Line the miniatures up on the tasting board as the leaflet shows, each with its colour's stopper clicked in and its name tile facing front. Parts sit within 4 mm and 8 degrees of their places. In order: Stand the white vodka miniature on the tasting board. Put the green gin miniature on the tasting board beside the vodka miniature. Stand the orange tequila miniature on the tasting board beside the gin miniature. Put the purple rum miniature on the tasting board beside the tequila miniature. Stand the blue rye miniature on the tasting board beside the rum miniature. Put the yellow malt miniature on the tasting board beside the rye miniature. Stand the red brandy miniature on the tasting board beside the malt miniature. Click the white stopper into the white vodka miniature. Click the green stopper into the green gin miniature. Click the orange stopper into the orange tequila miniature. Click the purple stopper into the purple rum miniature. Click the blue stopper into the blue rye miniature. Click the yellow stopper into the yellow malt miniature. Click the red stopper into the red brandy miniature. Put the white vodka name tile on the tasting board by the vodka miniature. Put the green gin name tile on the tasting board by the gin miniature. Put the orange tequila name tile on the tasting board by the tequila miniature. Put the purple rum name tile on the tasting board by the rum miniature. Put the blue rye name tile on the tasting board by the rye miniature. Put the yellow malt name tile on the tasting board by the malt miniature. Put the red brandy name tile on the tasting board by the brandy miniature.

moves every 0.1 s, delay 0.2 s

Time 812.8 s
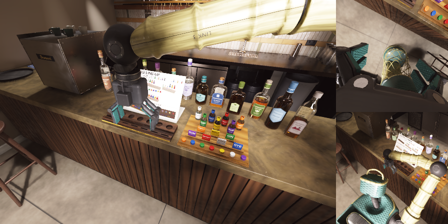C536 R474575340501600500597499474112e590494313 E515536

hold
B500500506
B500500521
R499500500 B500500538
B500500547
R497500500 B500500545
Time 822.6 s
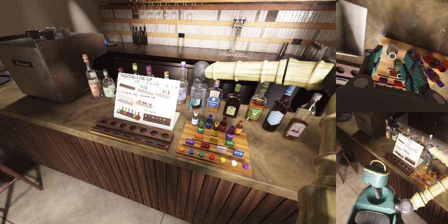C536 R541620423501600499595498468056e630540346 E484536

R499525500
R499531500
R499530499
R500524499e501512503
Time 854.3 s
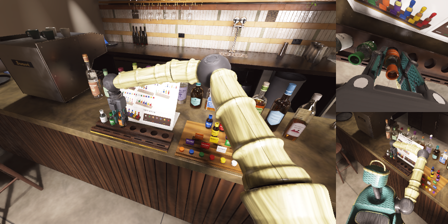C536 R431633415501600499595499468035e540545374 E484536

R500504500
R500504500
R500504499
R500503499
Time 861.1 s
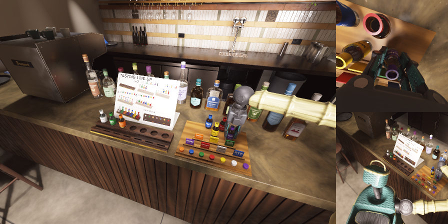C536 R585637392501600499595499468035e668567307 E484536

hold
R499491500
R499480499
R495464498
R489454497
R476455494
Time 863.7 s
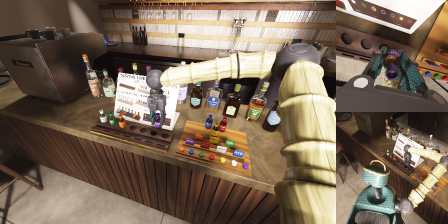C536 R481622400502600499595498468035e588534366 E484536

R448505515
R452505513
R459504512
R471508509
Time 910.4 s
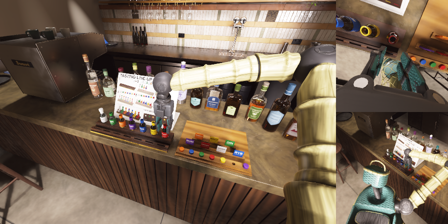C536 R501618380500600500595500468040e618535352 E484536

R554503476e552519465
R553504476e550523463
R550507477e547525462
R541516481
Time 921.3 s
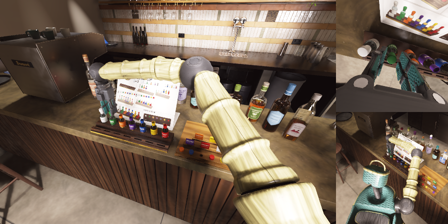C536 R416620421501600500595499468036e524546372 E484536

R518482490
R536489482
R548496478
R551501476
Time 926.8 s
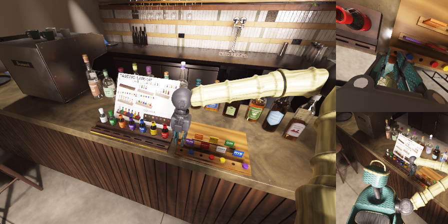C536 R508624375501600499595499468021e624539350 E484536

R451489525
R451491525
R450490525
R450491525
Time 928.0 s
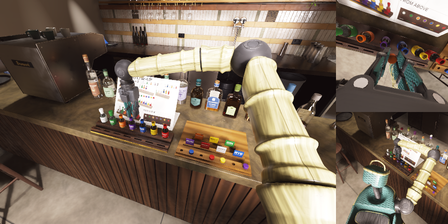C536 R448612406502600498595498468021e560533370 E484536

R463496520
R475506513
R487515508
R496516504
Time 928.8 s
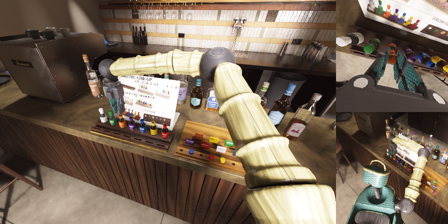C536 R431615415501600499595499468021e541538372 E484536

hold
hold
hold
R500500500
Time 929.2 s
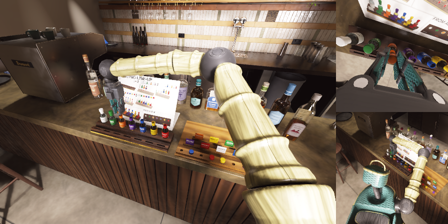C536 R431615415501600500595499468021e542538372 E484536

R500502499
R500505499
R500506500
R500505500
R500505499
R500505499
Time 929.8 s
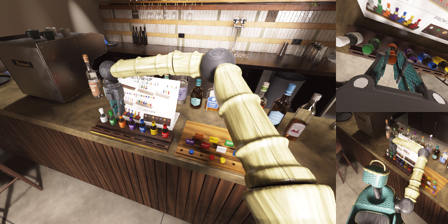C536 R431618415501600500595499468021e542539373 E484536

R500505500
R500506500
R500506500
R500506499
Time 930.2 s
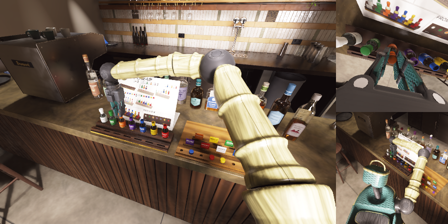C536 R431620415501600500595499468021e541541373 E484536

R500507499
R500509500
R500512500
R500514500
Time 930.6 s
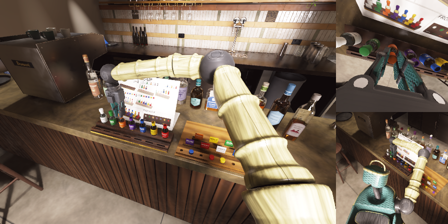C536 R431621415501600500595499468021e541541373 E484536

R499501501500500500500
hold
R500500500
hold
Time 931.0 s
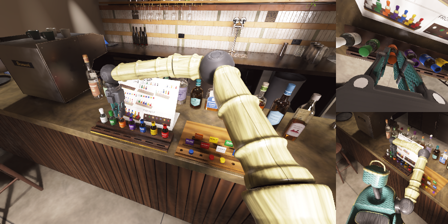C536 R431621415501600500595499468021e542541373 E484536

hold
hold
hold
hold
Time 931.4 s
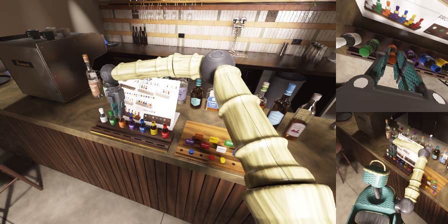C536 R431621415501600500595499468021e542541373 E484536

hold
R500500499500500499515
hold
hold
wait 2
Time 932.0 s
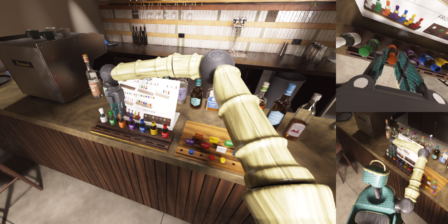C536 R431621415502600500595499468036e541541373 E484536

hold
R499491500
R503483498500500500504
R518483492
R535489484
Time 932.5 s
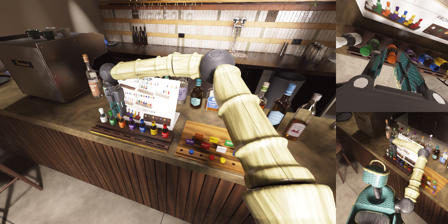C536 R432617415502600500595498468037e542539372 E484536

R546495480
R550501478499500500500
R550503478
R550504478
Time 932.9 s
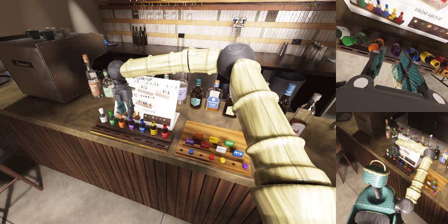C536 R449615407501600501595499468040e561534371 E484536

R551503478
R551503477
R551503477
R550504478
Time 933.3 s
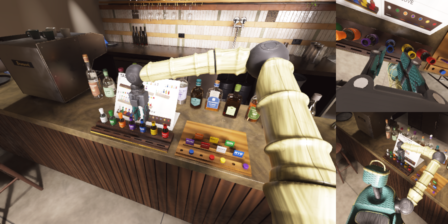C536 R473617397501600500595499468040e584533366 E484536

R550504478
R551503478
R551503477
R551504477
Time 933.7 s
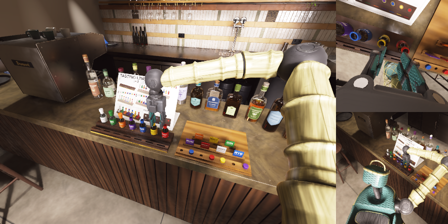C536 R492618388501600500595499468040e606534359 E484536

R550504478
R551504478
R551503477
R551503477
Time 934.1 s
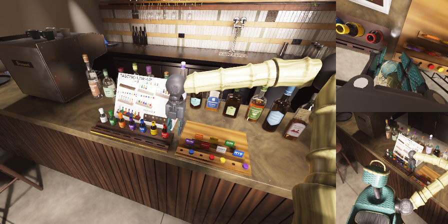C536 R514619379501600500595499468040e627538347 E484536

R550503478
R550504478e548527460
R551504478
R551504477
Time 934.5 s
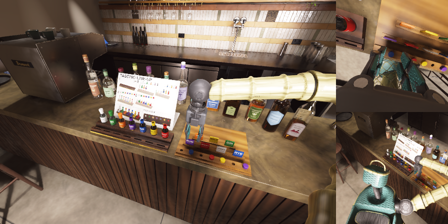C536 R535621369501600500595499468040e648547331 E484536

R551504477
R550504477
R550504478
R551504478
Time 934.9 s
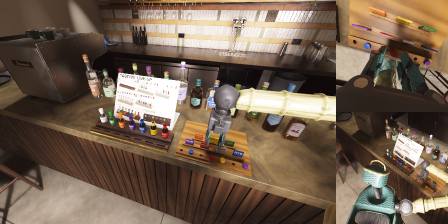C536 R560623359500600500595499468040e666562309 E484536

R551503478
R548504478
R541510481
R532517486
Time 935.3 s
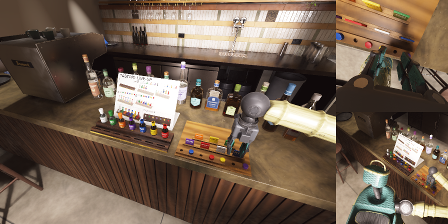C536 R580624350500600500595500468040e677584284 E484536

R520521491
R509521496
R502517499
R500510500
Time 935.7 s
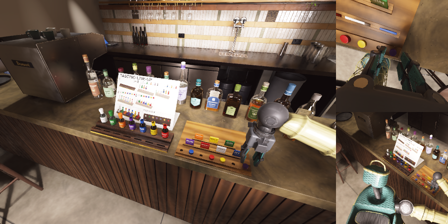C536 R588633346501600499595499468040e679595271 E484536

R500504499
R500501499
hold
hold
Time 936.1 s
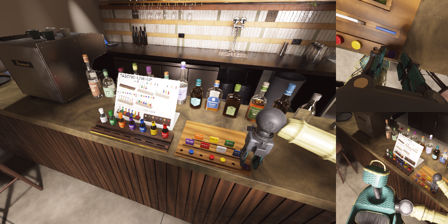C536 R588635346501600499595499468040e679595270 E484536

R499505500
R499510500
R500514500
R500514500
R499511500
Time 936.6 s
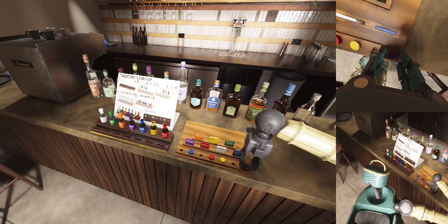C536 R588638346501600499595499468040e679595270 E484536

R499507500
hold
hold
R500499500500501500472
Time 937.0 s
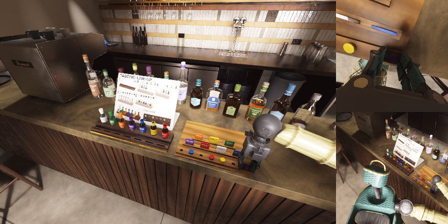C536 R588642346501600499595499468040e679595269 E484536

hold
R499500500
hold
hold
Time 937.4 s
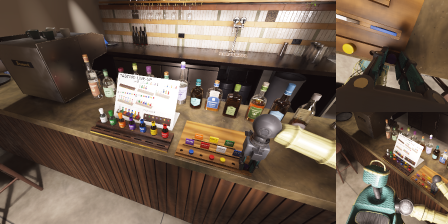C536 R588642347501600499594499467021e679595269 E484536

hold
R499491499
R496482500
R480479506
R462482513
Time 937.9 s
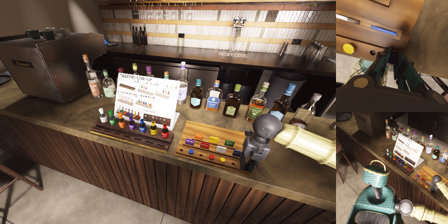C536 R587639347501600499594499467021e679595270 E484536

R450486518
R446489518
R446489517500499501500
R446490518e468451561
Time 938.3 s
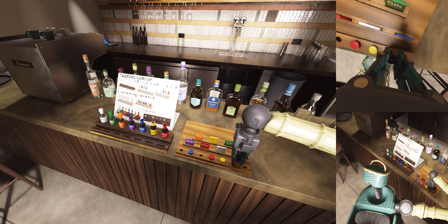C536 R572633352502600499594497467021e673574295 E484536

R446491519e465457557
R445492518
R446491518
R446490519
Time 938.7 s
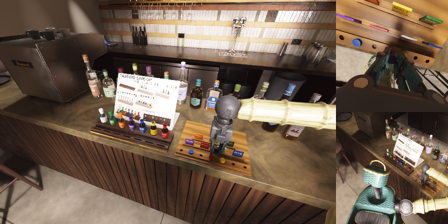C536 R549629360502600499595497468021e657554321 E484536

R446490520
R447491521
R448491522e453481536
R448490523e453485533
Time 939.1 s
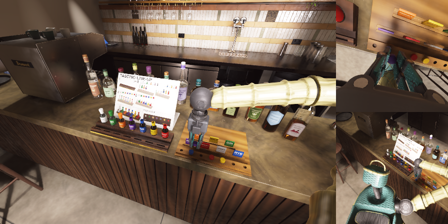C536 R527625368502600499595497468021e636540340 E484536

R449491524
R449491525
R449491526
R450490527
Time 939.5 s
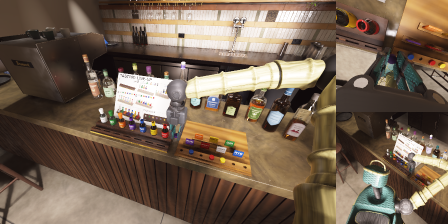C536 R502621379502600499595497468021e615534354 E484536

R451491528
R451491529
R451491529
R451491528
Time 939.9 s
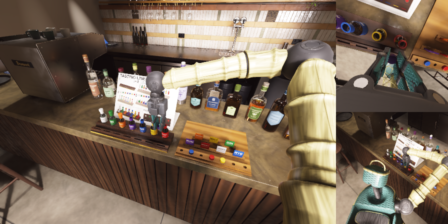C536 R484618389502600498595497468021e593530363 E484536

R451492528
R453492528
R457492525
R463494522
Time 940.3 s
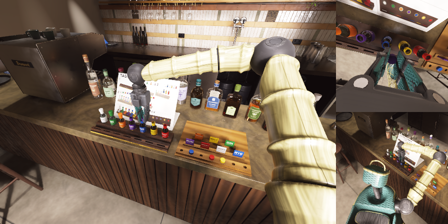C536 R463614401502600499595498468021e572530368 E484536

R473500517
R482506511
R492509506
R498508502
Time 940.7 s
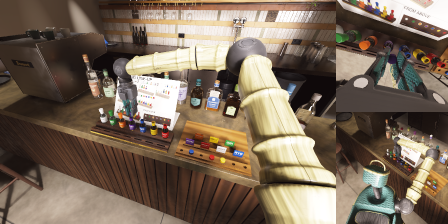C536 R448613409502600499595498468021e559532370 E484536

R500505500
hold
hold
hold
